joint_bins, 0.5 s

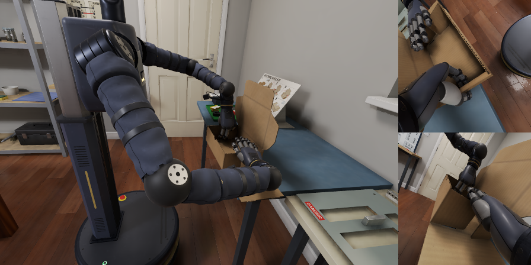R joints 32 44 -48 75 133 -62 -91, 492 -154 752, -2 61 -80, 16 79 59, 27, tips 49 106 74, 27 143 97, 4 154 102, -18 145 97, -40 123 85. L joints 74 29 -94 95 81 -65 -21, 476 66 774, -2 36 -93, -6 93 37, 13, tips 15 -33 125, 23 -60 124, 6 -62 124, -10 -42 51, -22 -41 52. Torso joints 633. Base. Camera 209 -732 1182, 17 88 -44, 98 -16 6

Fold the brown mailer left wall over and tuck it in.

127 132 129 136 128 130 133 75 128 128 128 128 128 128 128 128 128 128 128 128 128 128 128 133 131 131 134 130 123 131 0 128 124 126 128 127 129 128 128 129 128 130 137 128 130 133 128 128 128 128
